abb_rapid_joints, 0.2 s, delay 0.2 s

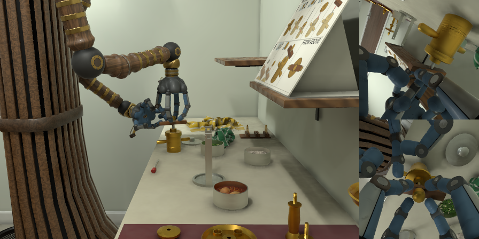R joints -52 8 -4 92 1 -100 65, 371 192 934, 0 0 -100, 99 -15 0, 39, tips 0 -28 179, 28 1 179, 0 30 178, -29 -1 179. L joints 2 -36 19 84 114 -70 -149, 309 201 911, 74 -66 -10, 13 30 -95, 15, tips 0 0 179, 34 0 132, 0 -34 132, -34 0 132. Torso joints 645. Camera 588 -1238 1209, -13 97 -19, 99 13 -2
T_ROB_R: MoveAbsJ [-52.2,8.3,-4.5,91.8,0.7,-99.9,65.4], vmax, fine, tool0;
T_ROB_R: g_MoveTo 38.7;
T_ROB_R: Set_thumb [0.0,-28.0,178.6];
T_ROB_R: Set_index [28.2,0.6,178.8];
T_ROB_R: Set_middle [0.0,30.3,178.4];
T_ROB_R: Set_ring [-29.3,-0.6,178.9];
T_ROB_L: MoveAbsJ [1.9,-36.3,19.0,83.6,114.0,-70.0,-148.9], vmax, fine, tool0;
T_ROB_L: g_MoveTo 15.0;
T_ROB_L: Set_thumb [0.0,0.5,178.5];
T_ROB_L: Set_index [33.7,-0.4,132.4];
T_ROB_L: Set_middle [0.0,-34.1,132.5];
T_ROB_L: Set_ring [-34.4,0.1,132.0];
Set_torso [645.2];

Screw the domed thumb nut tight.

T_ROB_R: MoveAbsJ [-52.2,8.3,-4.5,92.7,0.7,-100.8,65.4], vmax, fine, tool0;
T_ROB_R: g_MoveTo 41.2;
T_ROB_R: Set_thumb [0.0,-28.9,178.5];
T_ROB_R: Set_index [28.7,0.2,178.8];
T_ROB_R: Set_middle [1.2,31.7,179.5];
T_ROB_R: Set_ring [-29.1,-0.4,179.0];
T_ROB_L: g_MoveTo 14.6;
T_ROB_L: Set_index [33.8,-0.4,132.3];
T_ROB_L: Set_middle [0.1,-34.2,132.4];
T_ROB_L: Set_ring [-34.3,0.1,131.9];
